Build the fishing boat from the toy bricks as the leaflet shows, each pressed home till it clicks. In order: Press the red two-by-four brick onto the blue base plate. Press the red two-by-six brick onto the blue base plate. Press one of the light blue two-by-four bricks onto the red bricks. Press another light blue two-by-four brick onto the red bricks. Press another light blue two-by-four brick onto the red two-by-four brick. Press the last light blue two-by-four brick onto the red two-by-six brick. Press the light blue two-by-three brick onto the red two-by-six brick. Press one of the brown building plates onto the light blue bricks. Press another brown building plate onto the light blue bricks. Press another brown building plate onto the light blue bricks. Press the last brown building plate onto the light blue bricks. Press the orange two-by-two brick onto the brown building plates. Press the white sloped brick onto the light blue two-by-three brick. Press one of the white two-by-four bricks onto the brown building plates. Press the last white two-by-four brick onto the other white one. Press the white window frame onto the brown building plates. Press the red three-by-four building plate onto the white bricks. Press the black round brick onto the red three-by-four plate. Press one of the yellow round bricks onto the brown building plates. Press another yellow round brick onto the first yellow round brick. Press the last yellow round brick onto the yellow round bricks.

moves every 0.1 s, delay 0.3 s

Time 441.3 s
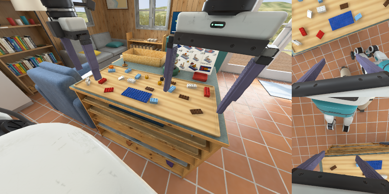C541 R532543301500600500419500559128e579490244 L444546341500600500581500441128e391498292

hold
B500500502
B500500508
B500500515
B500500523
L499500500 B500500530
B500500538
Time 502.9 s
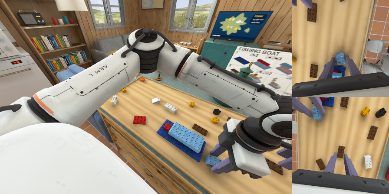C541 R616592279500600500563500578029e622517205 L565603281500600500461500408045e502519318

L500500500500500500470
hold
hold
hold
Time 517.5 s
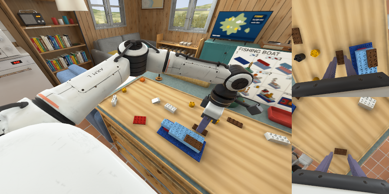C541 R618592247500600500599500487061e622520172 L567603315500600500433500426029e493525327

L500501500500500500483
hold
hold
hold
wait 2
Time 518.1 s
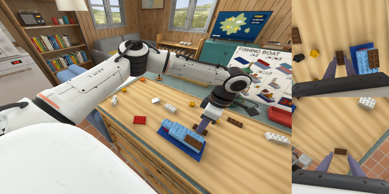C541 R618592247500600500599500487061e622520172 L567604315500600500433500426029e493526327

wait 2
L500494500
L499485499
L493474498500499500500
R500500500 L485470496
L475471492500498500500
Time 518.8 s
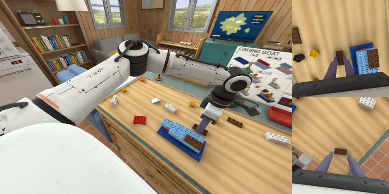C541 R618592247500600500599500487061e622520172 L567603315500600500433500426024e493525327

L465475490500497501500e470481510
L459479488499497501500e466481510
L456484487499498501500
L457490487499498501500
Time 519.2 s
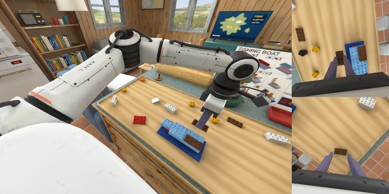C541 R618592247500600500599500487061e622520172 L560591313501600501434501425024e487519329

L462497488499498501500
L474507492
L487513496
L495514498
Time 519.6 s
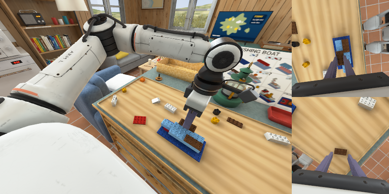C541 R618593247500600500599500487061e622520172 L542584308501600501437501422024e471512333

L499510499
L500505500
L500502500
hold
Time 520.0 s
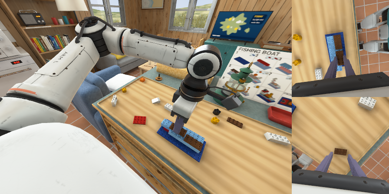C541 R618593247500600500599500487061e622520172 L535588305500600500438500422024e466514335

hold
hold
hold
hold
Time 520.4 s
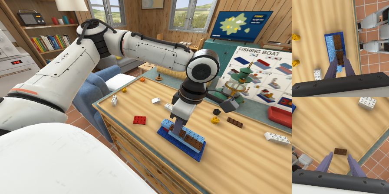C541 R618593247500600500599500487061e622520172 L535589305500600500438500422024e466515335

R500508501 L501502500
R500517501 L502504500
R501522501 L502505500
R500523501e503512503 L502504500
R500518500e502511501 L502504499
R500511500500500500480e501508500 L502503499e504497498
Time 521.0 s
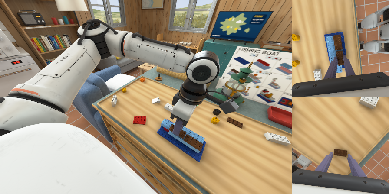C541 R618598248500600500599500487061e622521173 L535591305500600500438500422024e466515335

R500504500
L499500501
R500501500
L498500500
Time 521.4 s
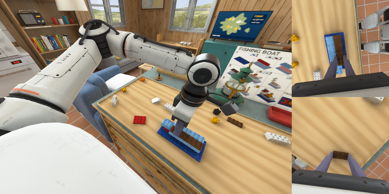C541 R618604248500600500599500487061e623525174 L536592305500600500438500422024e467515335

L499501500
L501502500
L501508500
L501514500
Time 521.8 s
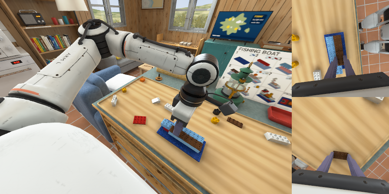C541 R618604248500600500599500487056e623525174 L535592305500600500438500422024e467515335

L501515500
hold
L500507500
L500502500
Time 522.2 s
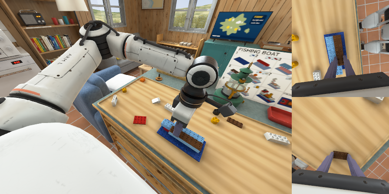C541 R618604248500600500599500487056e624525174 L536593305500600500438500422024e468516336

L501500500
hold
hold
hold
L500500500
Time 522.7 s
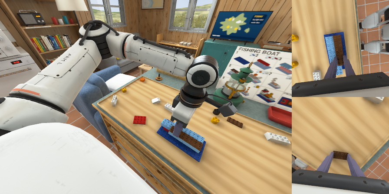C541 R618604248500600500599500487056e623525174 L536593305500600500438500422024e467516335

L500499500500500500510
L500499500500500500508
hold
L500500500
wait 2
R500500500 L500499501
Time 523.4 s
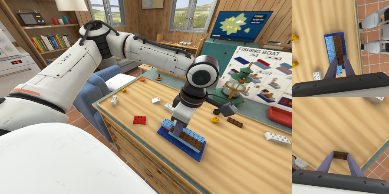C541 R618604248500600500599500487056e623525174 L536593305500600500438500422032e467516335

R499494501 L499494503
R496487504 L496489506500498500513
R484482513500504500500 L490490517500492500500
R473482523500507500500 L485493527500487500500
R466485530500509500500 L481496534500484501500e472498503
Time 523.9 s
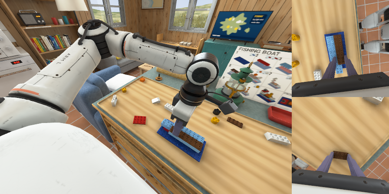C541 R617602248500600500599500487056e623525174 L535591306500600500438500421032e466515335

R462488533500509501500e498478542 L479498536500482501500
R460489534500509501500 L480499537500481500500
R460490534500510500500 L479500537500482500500
R460490534501510500500 L479500537501482500500
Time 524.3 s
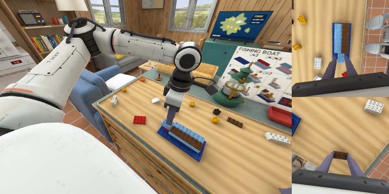C541 R605595259501600500597499476056e624519184 L528588318500600500456500410033e457515336

R460490534501510501500 L479500537501482500500
R461490534501510501500 L480500537500482501500e480501498
R461491534500510500500 L480501537500482501500
R461491534500509500500e476487542 L480500537501482500500
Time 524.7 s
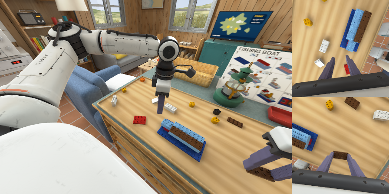C541 R587590274501600500592499462056e620511205 L519588335500600500483500401045e445517337

R460491534501509501500e473489539 L479500537501482500500
R461493533501510501500 L479500536500482500500
R464497531501509500500 L479501536500483501500
R472503525501506500500 L480501537501483501500
